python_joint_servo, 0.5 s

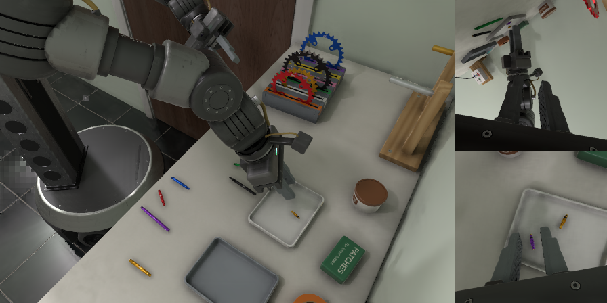R joints 83 53 -118 67 -32 -6 -60, 657 -553 36, 49 -10 -87, -21 -98 0, 24. L joints 37 -13 -52 66 -18 -12 -22, 565 -289 141, 41 -90 -17, 69 18 70, 20. Torso joints 761. Camera 527 -906 594, 3 63 -78, 100 -8 -3
right.servo_j([1.456, 0.918, -2.057, 1.165, -0.556, -0.112, -1.046])
right.gripper.move(0.024)
left.servo_j([0.650, -0.227, -0.908, 1.144, -0.320, -0.209, -0.384])
left.gripper.move(0.020)
torso.move(0.761)

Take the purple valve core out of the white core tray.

right.servo_j([1.419, 0.884, -2.054, 1.101, -0.530, -0.088, -1.052])
right.gripper.move(0.013)
left.servo_j([0.650, -0.227, -0.908, 1.145, -0.320, -0.210, -0.384])
